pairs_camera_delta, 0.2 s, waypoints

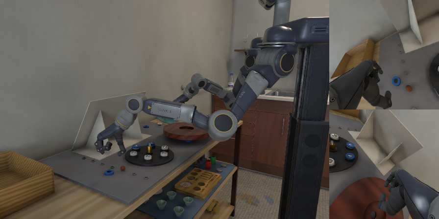R 69 48 1338, 0 98 20, -98 -4 20, 10, tips 18 29 106, 18 65 108, 6 43 74, -10 40 66, -22 39 60. L -206 173 920, 0 98 20, 98 3 -17, 35, tips 15 -12 114, 15 -80 112, 6 -44 74, -10 -40 66, -21 -39 60. Base. Camera 455, 1 -98 -20

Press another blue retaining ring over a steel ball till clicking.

R: position x=+0 y=+0 z=-1 rotation rx=+0.1 ry=+0.1 rz=-0.1 grip=-1 thumb thumb_x=+0 thumb_y=+0 thumb_z=+0 middle middle_x=+0 middle_y=+0 middle_z=+0 ring ring_x=+0 ring_y=+0 ring_z=-1 little little_x=+1 little_y=-1 little_z=-1 | L: position x=-10 y=+37 z=+18 rotation rx=+0.1 ry=+0.0 rz=+0.6 grip=-5 thumb thumb_x=+1 thumb_y=-4 thumb_z=-4 index index_x=+0 index_y=+2 index_z=-2 middle middle_x=+0 middle_y=+1 middle_z=-1 ring ring_x=+1 ring_y=+1 ring_z=-1 little little_x=+0 little_y=-1 little_z=+0 | base forward=+0 left=-1 turn_left=+0.0
